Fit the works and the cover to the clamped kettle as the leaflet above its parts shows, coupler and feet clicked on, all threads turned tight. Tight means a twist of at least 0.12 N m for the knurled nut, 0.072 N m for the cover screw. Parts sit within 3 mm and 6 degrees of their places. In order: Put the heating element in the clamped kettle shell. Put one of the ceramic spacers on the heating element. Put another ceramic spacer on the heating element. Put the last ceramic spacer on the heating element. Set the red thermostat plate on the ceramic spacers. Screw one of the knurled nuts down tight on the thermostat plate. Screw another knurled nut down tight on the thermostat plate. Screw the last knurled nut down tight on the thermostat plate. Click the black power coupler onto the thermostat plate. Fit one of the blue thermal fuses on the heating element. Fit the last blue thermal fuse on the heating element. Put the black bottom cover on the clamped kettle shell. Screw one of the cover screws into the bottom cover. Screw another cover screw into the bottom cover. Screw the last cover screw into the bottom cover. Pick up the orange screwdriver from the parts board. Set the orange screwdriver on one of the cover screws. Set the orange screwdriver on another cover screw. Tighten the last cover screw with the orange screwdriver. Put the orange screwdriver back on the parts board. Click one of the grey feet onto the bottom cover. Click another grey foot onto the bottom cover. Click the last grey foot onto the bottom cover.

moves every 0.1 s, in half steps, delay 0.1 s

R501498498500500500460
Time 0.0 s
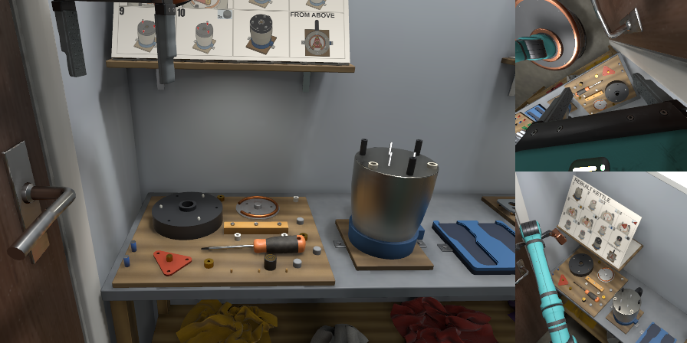C524 R463523363500600500403500525110

R505496497502498499460
R514494496504498499460
R532488496508494498460
R553484497514490498476
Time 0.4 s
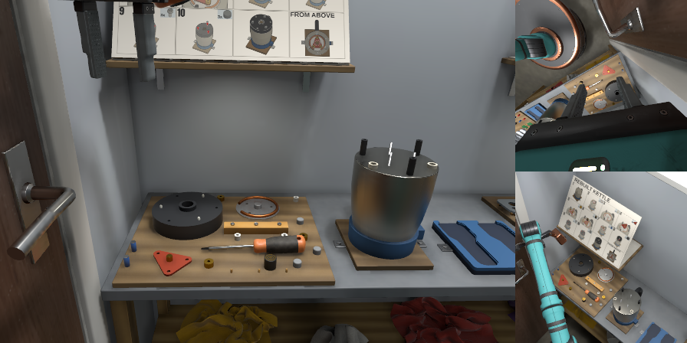C524 R463522363501600501403500525045

R577476495522486497500
R598470495528482495500
R616466494532478495500
R625462493536474494500
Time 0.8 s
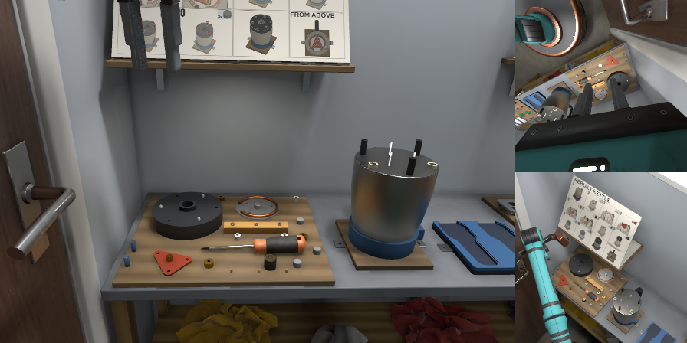C524 R476519363502599513401500517031

R633462492538474497500
R632460492538474498500
R632460493538474500500
R630460494538474499500
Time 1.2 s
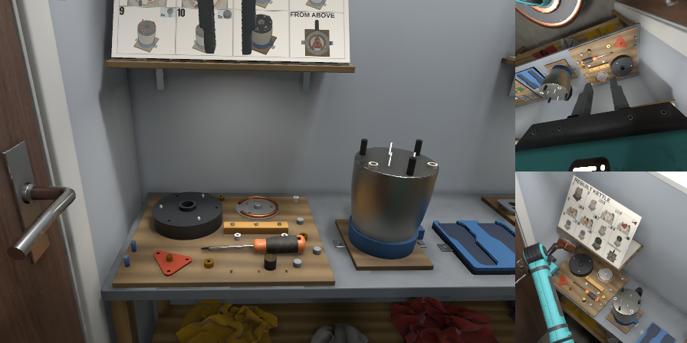C524 R498513362500594534400500501031

R628462495536474502500
R624464495536476503500
R610468494532478504500
R592472496528482503500
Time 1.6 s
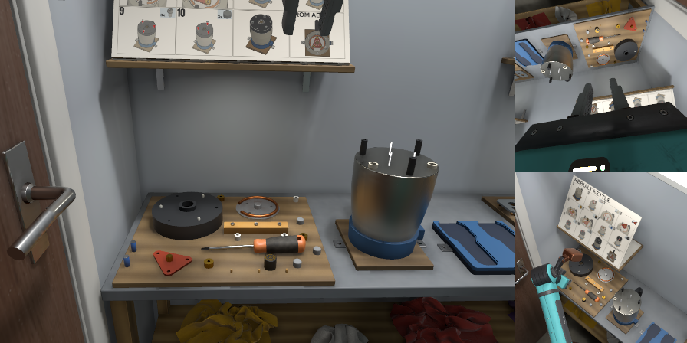C524 R519507361492585552401499486031

R566478496520488502500
R544484499514492502500
R524492499508496500500
hold
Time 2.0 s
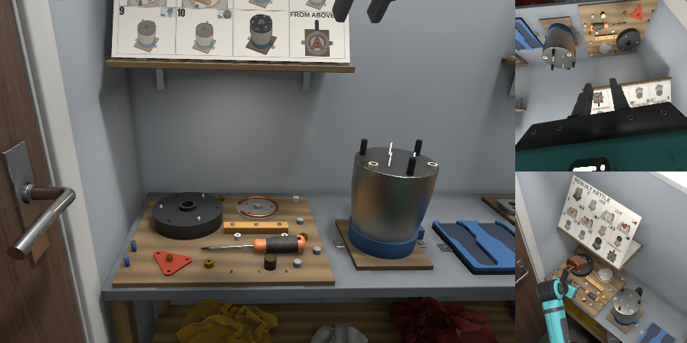C524 R531503361487578561402500479031

hold
hold
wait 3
R496498498
hold
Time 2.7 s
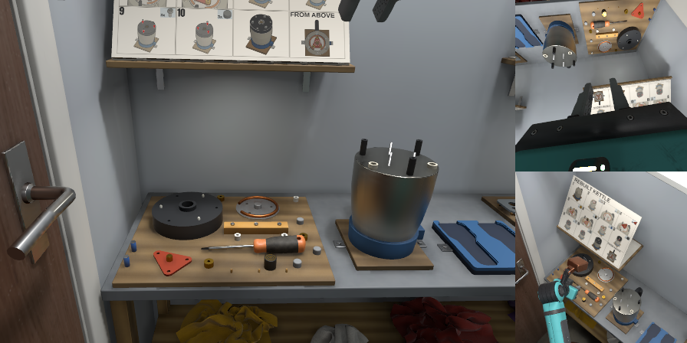C524 R532503361487578562402500478031

R496498500
R496498500
hold
hold
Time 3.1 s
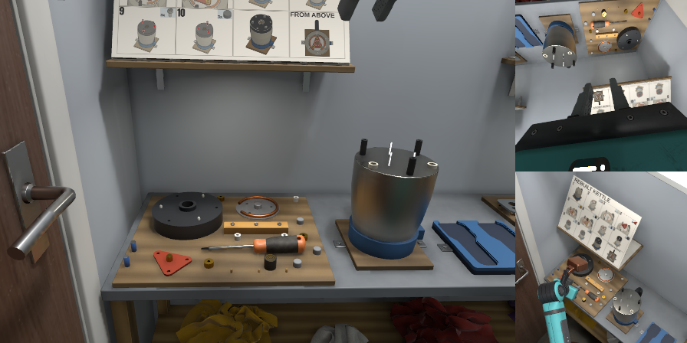C524 R532503361487578561402500478031

hold
E510494
E532481
E557467
E568460
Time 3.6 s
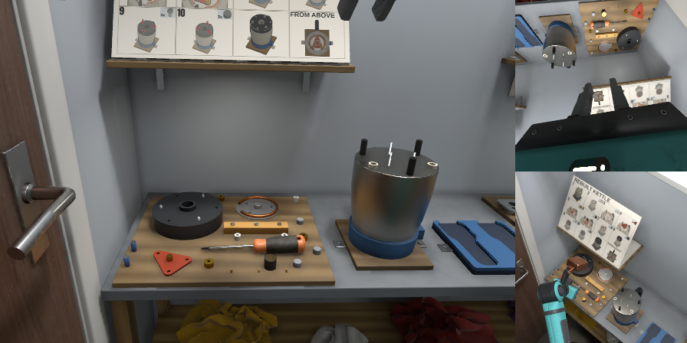C524 R532503361487578561402500478031

E557467
hold
hold
hold
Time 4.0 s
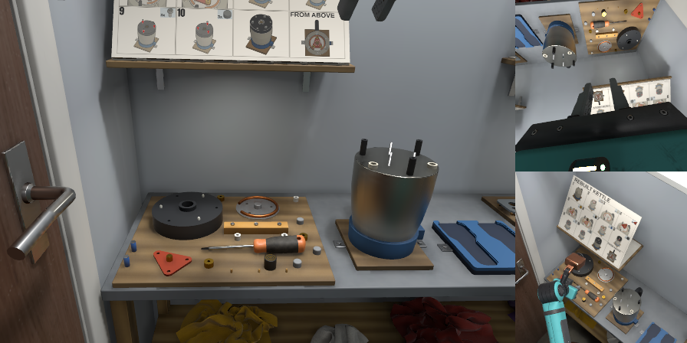C524 R532503361487578561402500478031

hold
hold
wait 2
E500511
E500535
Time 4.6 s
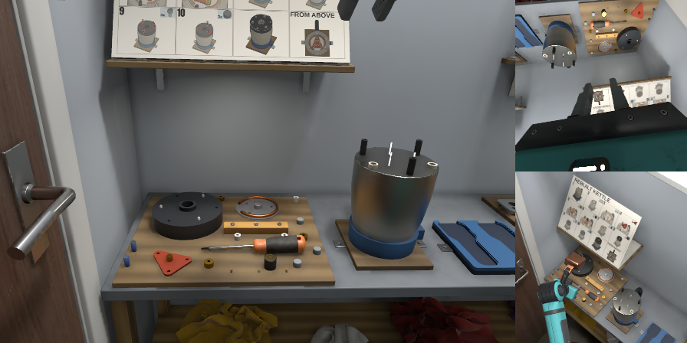C524 R532503361487578561402500478031

E500569
E500604
E500631
E500646
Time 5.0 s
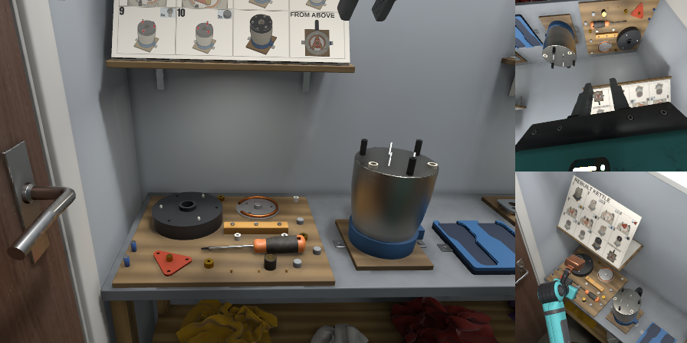C524 R532503361487578561402500478031

E500646
E500631
E500603
E500566
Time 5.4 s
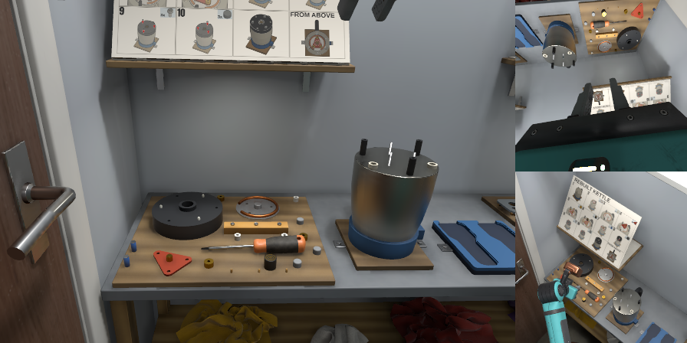C524 R532503361487578562402500478031

hold
hold
hold
hold
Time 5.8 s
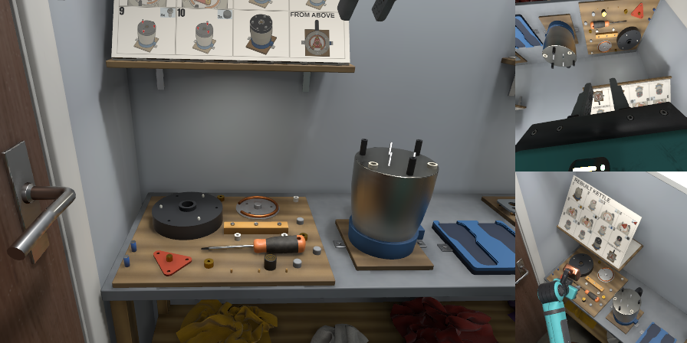C524 R532503361487578562402500478031

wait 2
R495508505
R493518513
R488536526498502500500
R484550535496506499500
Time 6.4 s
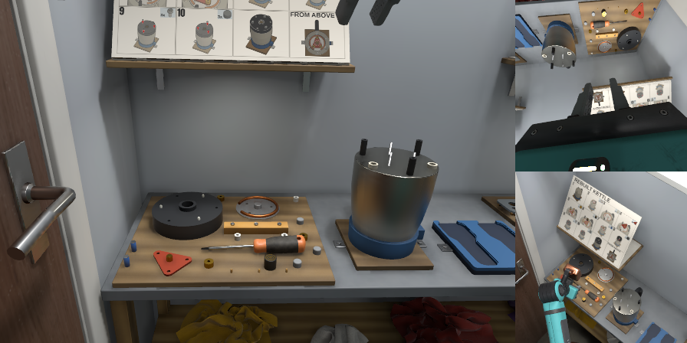C524 R531505362487578561402500478031

R481574549494508499500
R477590559494510499500
R476606569494510499500
R472610572494512499500
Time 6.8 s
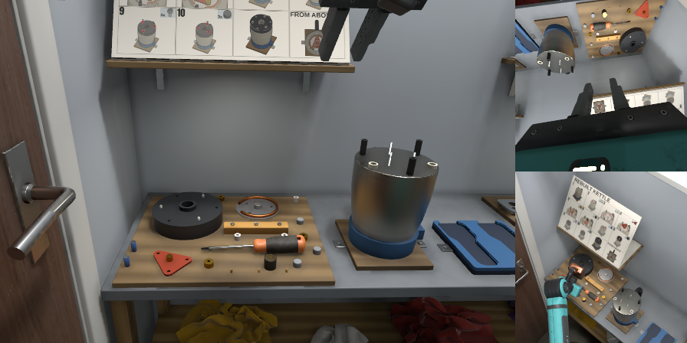C524 R528517370490580559402500483031

R473614577492512499500
R472614577492512499500
R472616577492512499500
R471614575494512499500
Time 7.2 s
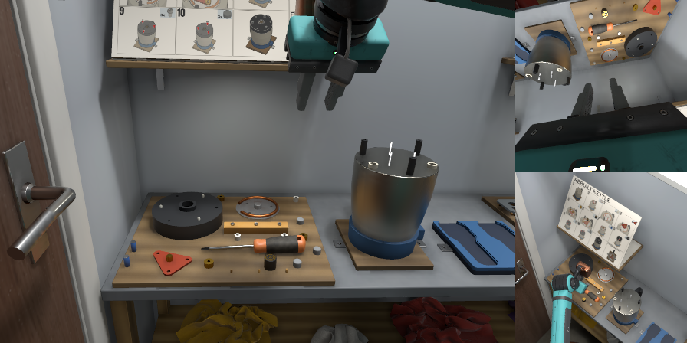C524 R524536383494582556401500489031

R472614576494512499500
R472614576494512500500
R473612578492512499500
R472612579492512500500
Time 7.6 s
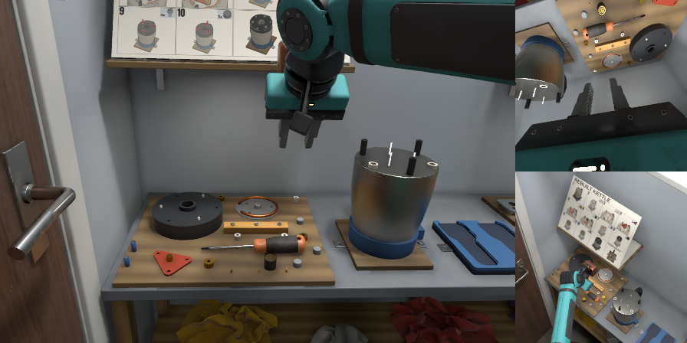C524 R519555396498585553400500496031

R472612579492514500500
R471610582492514500500
R473606586490514500500
R473598591490512500500
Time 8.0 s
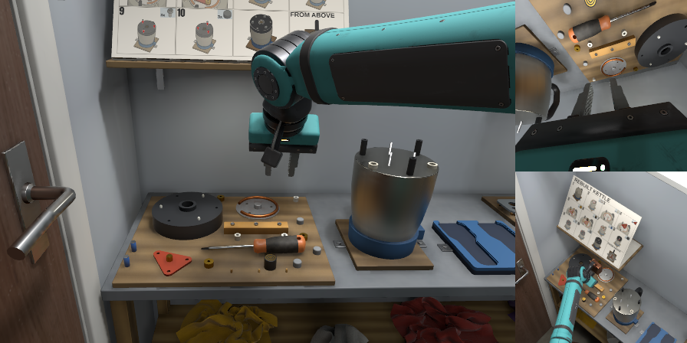C524 R515574410502587549400500504031

R473592598488512501500
R473586600486512501500
R475582601486512501500
R476578597486512503500
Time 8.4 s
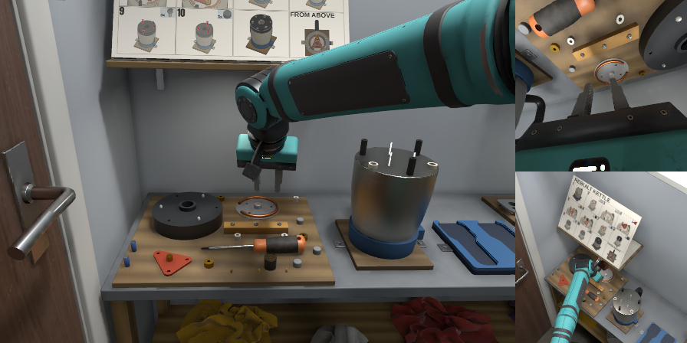C524 R510590426505591541401500512031

R482568583488510503500
R485560565490508503500
R491544544494506501500
R494528525
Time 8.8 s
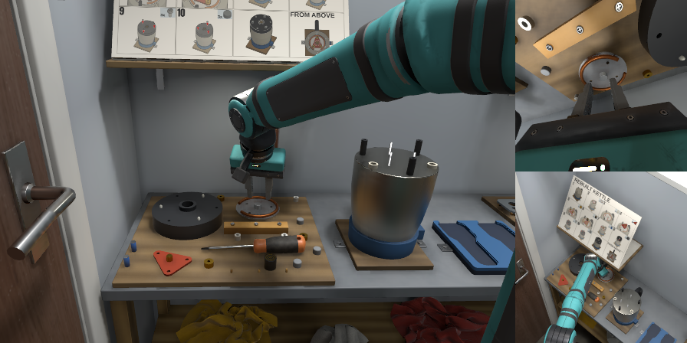C524 R507602440506594534401500517031

R498514513
hold
hold
hold
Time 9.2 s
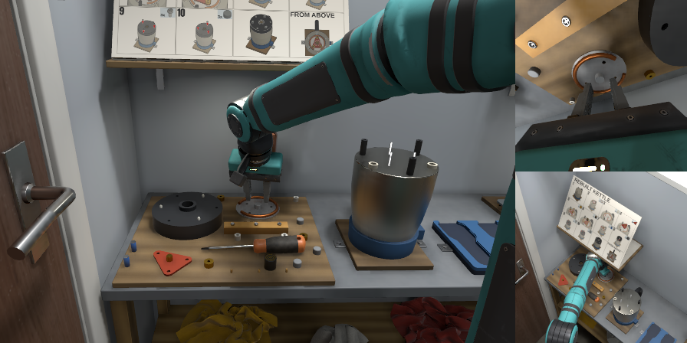C524 R507605443506594534402500518031

hold
hold
R503496495
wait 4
R502502498
R502508498
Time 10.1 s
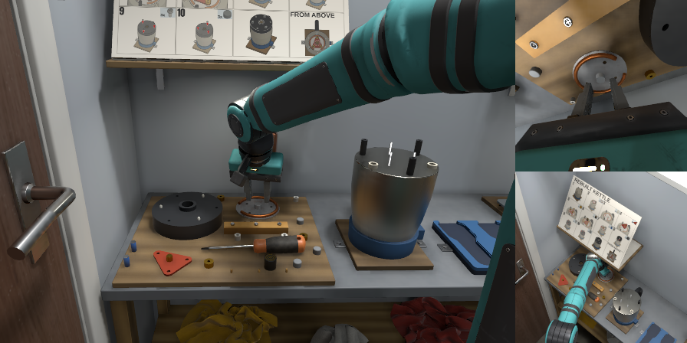C524 R507605442506594534402500518031

R502516498
R502520500
R502520500
R502514500
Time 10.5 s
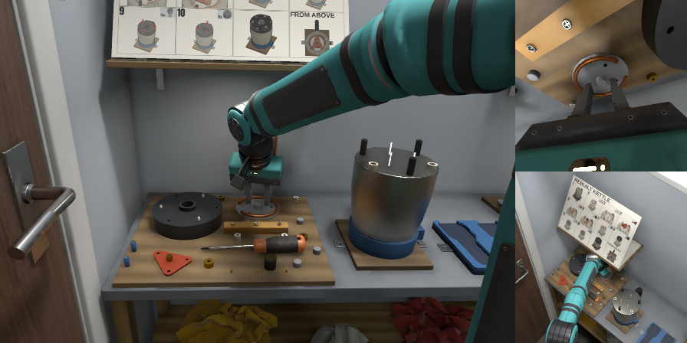C524 R507607442506594534402500518031

R500508498
hold
hold
R502498498500500500478
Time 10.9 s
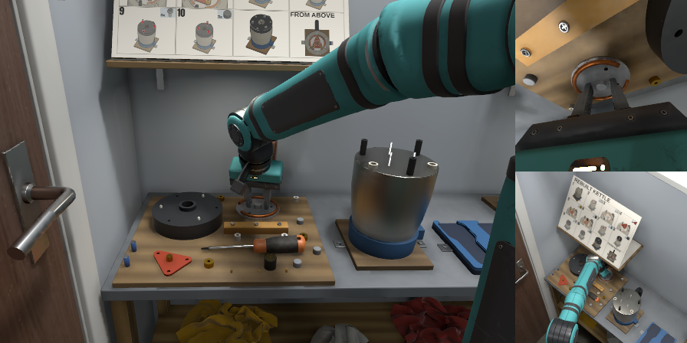C524 R507610442506594534402500518031

hold
hold
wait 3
R502488498
R501478496
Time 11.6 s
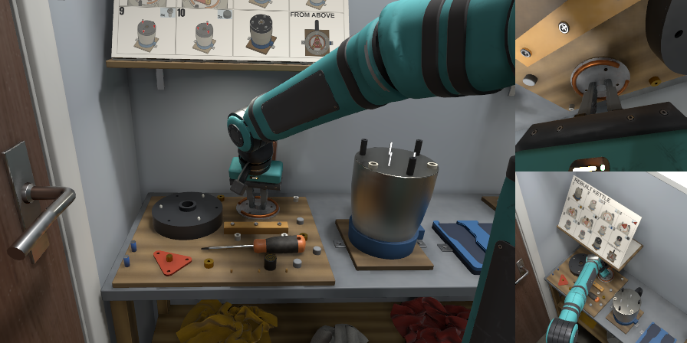C524 R507610442506594534402500518017

R505460485500496500500
R511446470500490500500
R522434443502478500500
R532428422504468501500
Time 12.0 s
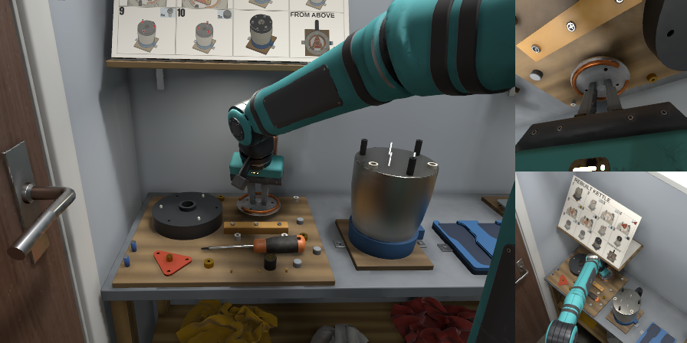C524 R507605441506594533401500516017

R541428402504460501500
R548430396504456502500
R550434397502454500500
R552436404502452498500
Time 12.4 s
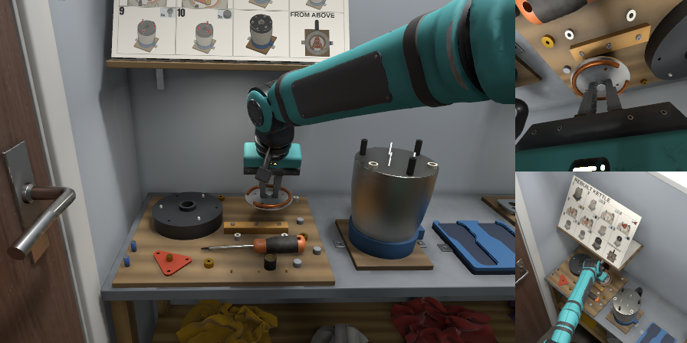C524 R513594427498593536400500496017

R554434411502452498500
R558430417502452498500
R560424427500454498500
R561420436499454497500
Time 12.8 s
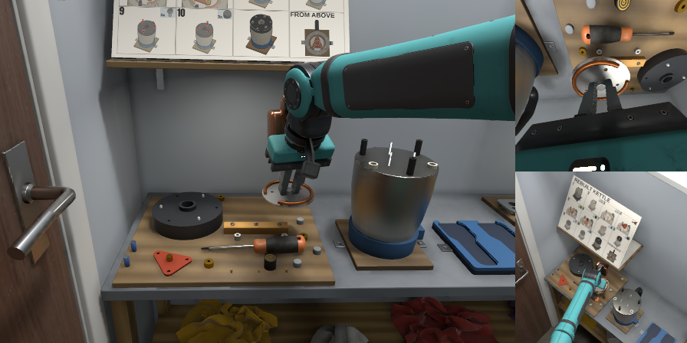C524 R522583411489593536405501469017

R562416450497452497500
R564414460497452496500
R571412474498452496500
R577414487498452496500
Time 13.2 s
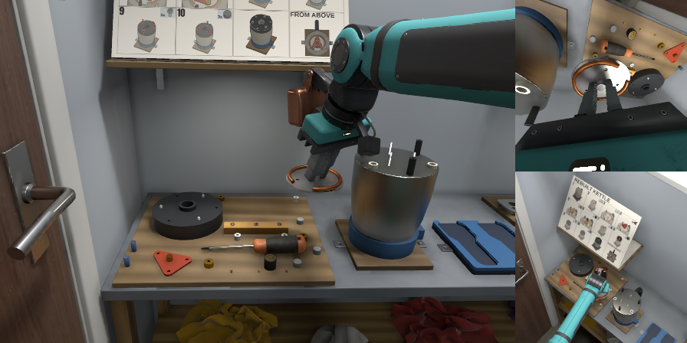C524 R533570402481593531417501444017

R584422500497452498500
R593434511497452497500
R600448523496452498500
R603460534496454498500
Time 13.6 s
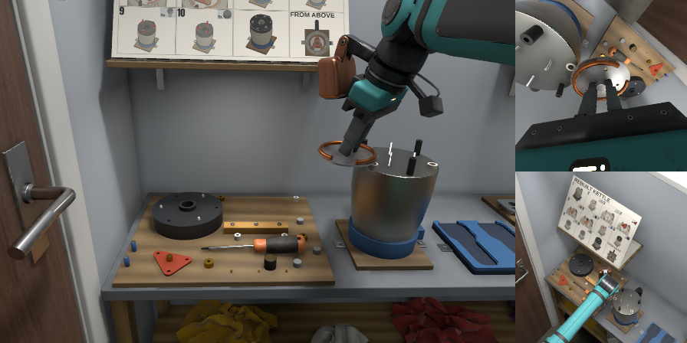C524 R546557401474594523436501423017

R603476544497456500500
R596490549497460499500
R583506544498466501500
R563518537498474501500
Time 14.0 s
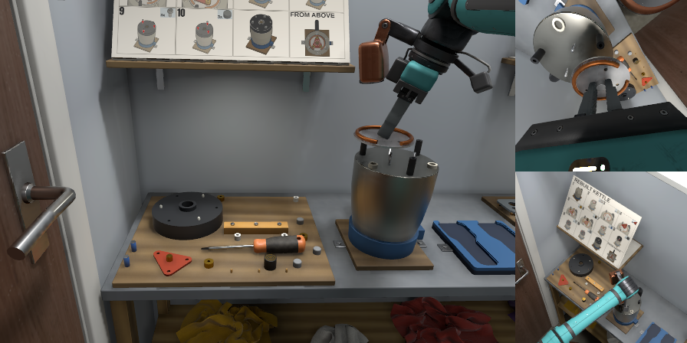C524 R562551407469594515458501409017

R540524525500484500500
R521524512
hold
hold
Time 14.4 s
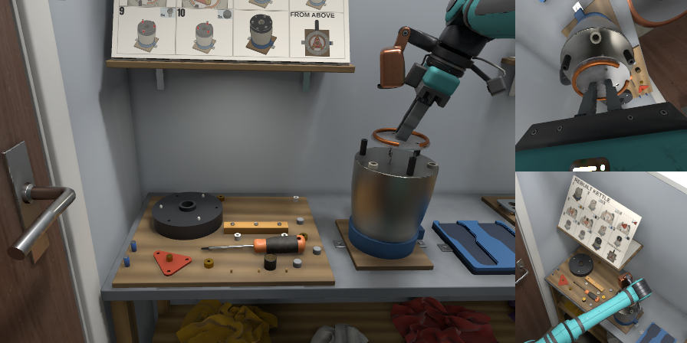C524 R571555412467594511469500405017

R499500498
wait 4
R499498498
hold
hold
R497502499499500498500
R496506499
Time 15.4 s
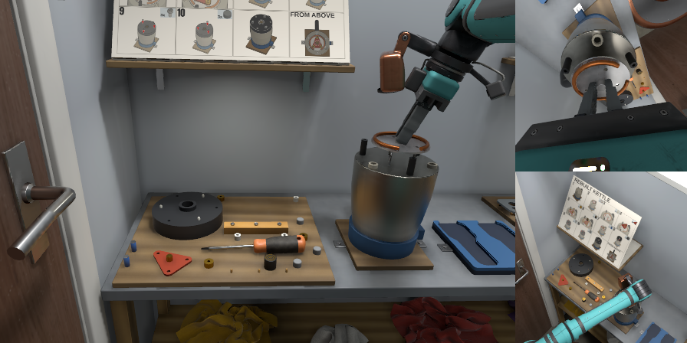C524 R571556412467594511469500405017

R496508499
R498510501
R499510498
R499510498
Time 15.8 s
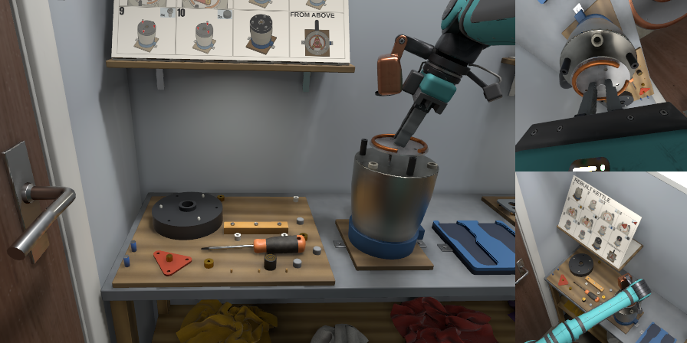C524 R571558412468594510469500405017

R499506498
R499502498
hold
hold
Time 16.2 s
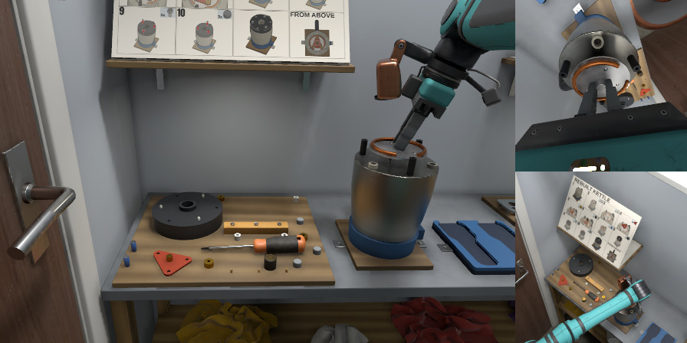C524 R571559412468594510469500405017

hold
R499502498
R499510498
R499518498
R499524498
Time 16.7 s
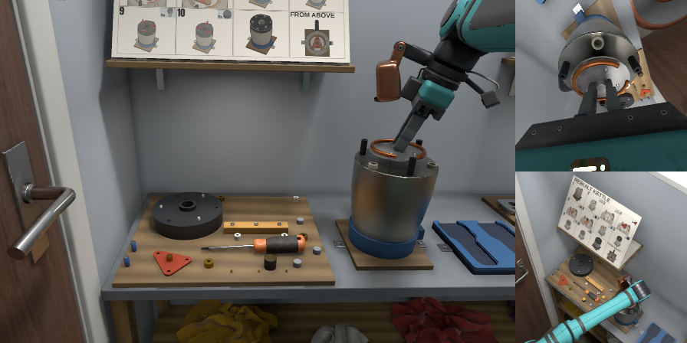C524 R571561412468594510469500405017

R501522497
R501520497
hold
R499504498
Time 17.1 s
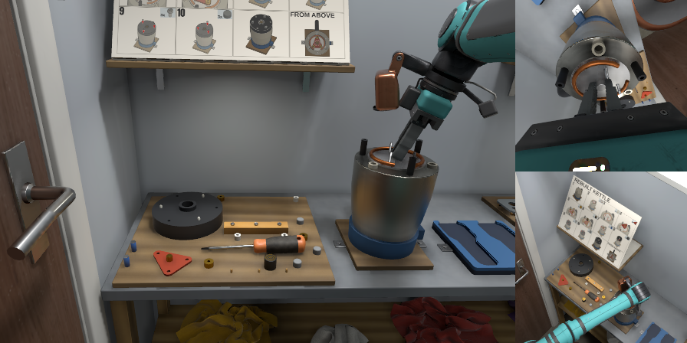C524 R571565412468594510469500405017

hold
hold
R499500498500500500510
R499500498500500500506
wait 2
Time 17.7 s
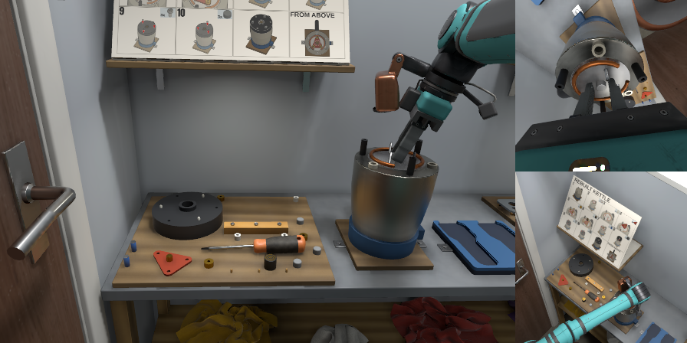C524 R571565412468594510469500405023

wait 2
R499490498
R499480498
R499462498
R497450497
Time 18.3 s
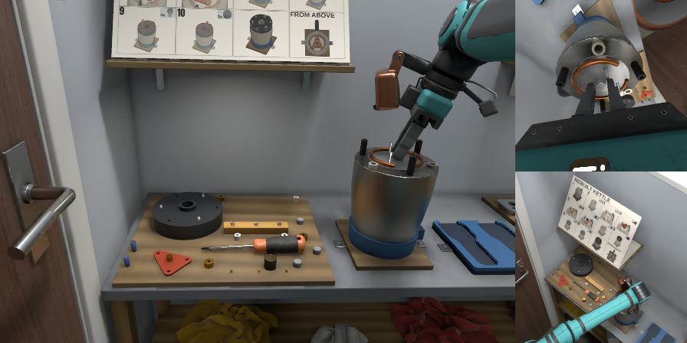C524 R571563412468594510469500405023

R489446491500504500500
R475452483501508502500
R455468473503516503500
R437488464504524505504
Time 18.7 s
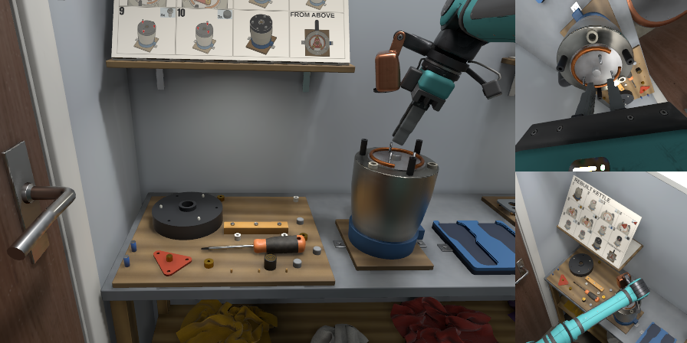C524 R569555411468594511467500406023

R418508462507532506500
R405526463507538506500
R399542472507542506500
R397556482507544505500
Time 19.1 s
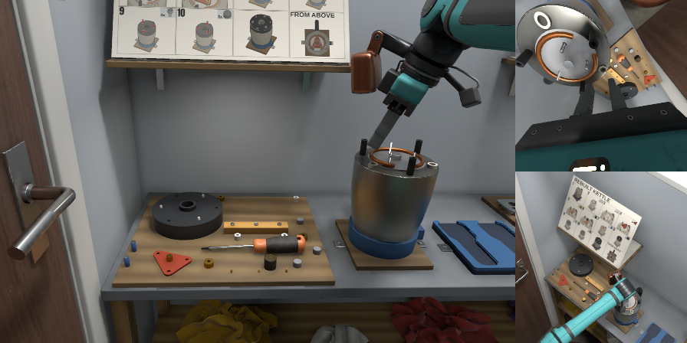C524 R555557405468593520450502413027

R405568495509544506500
R411578507509544506500
R421586526509546505500
R426590544507546505500
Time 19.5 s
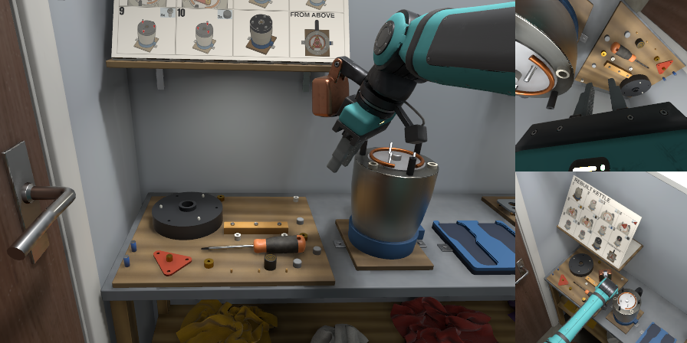C524 R539568405473591531430503429027

R438586563506544503500
R451578576505540504500
R468570593505538504500
R482562607504534505500
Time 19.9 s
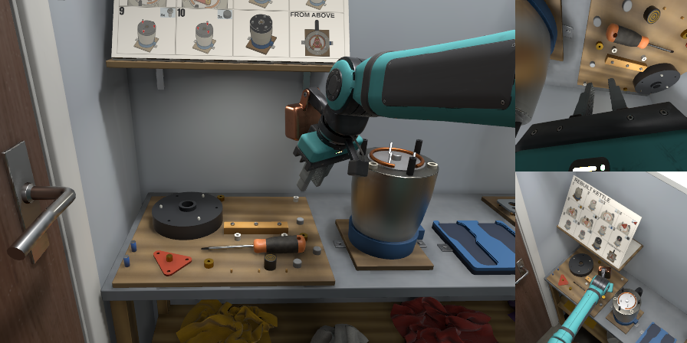C524 R530583415480589540414504449027

R495558619504532505500
R505554625504528504500
R512556621504526506500
R511558614504522506500
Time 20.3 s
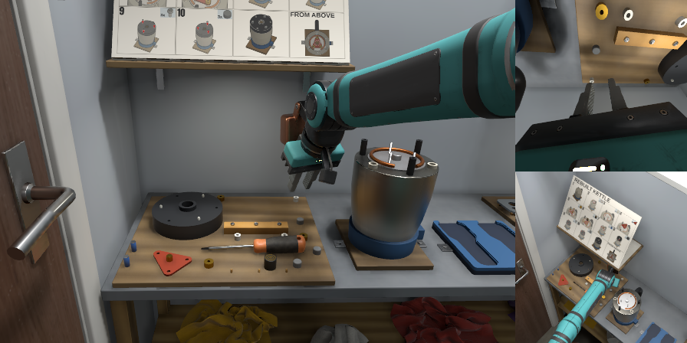C524 R529593435486588545406502466027

R509556594505518504500
R506552575505514504500
R505540549
R503528530
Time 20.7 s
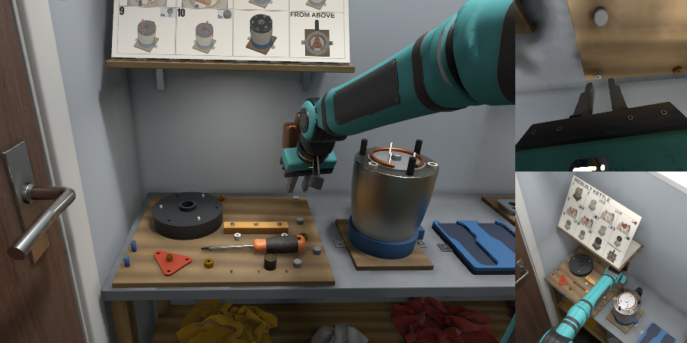C524 R530602450488587548403500475027

R501514513502502500500
R501504504
hold
hold
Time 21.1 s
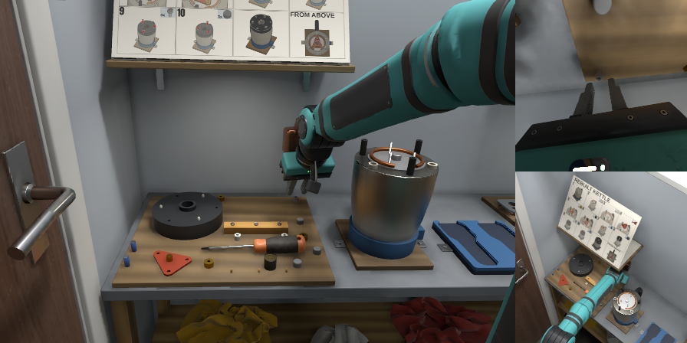C524 R530605453488586549403500477027

R500498498
hold
R500502498
R500508498
R502516499
R502522499
R500520498
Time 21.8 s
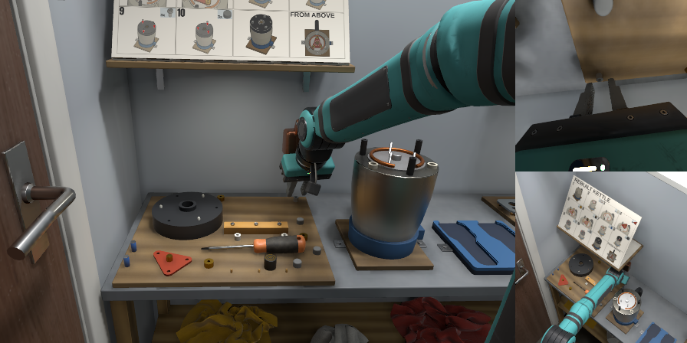C524 R530607453488587549403500477027

R500516498
R500508498
hold
hold
